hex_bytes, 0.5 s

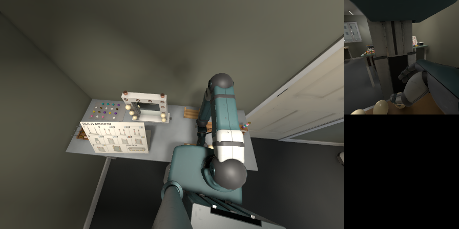R 236 846 125, 47 65 -59, -70 -13 -71, 46, tips 16 16 124, 21 77 126, 4 77 126. Base. Head 12 62. Camera 949, 0 88 47, 100 0 0

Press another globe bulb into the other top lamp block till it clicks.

72A7D98CE7EA7FC813850800800800800800800800800800800800800800800
